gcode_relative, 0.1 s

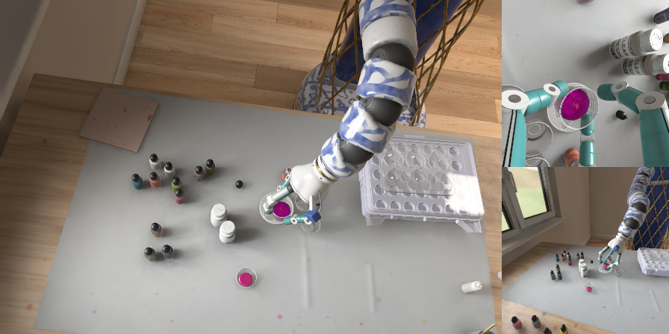R 752 -405 60, 29 -45 -85, -61 -77 20, 41, tips 0 -31 147, 21 12 145, -25 18 146. Camera 1065 -510 944, -42 3 -91, -11 99 9

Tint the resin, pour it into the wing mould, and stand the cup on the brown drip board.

G91 G1 X-0.6 Y-0.6 Z0.3 A-0.6 B0.6 C0.4 S26.8
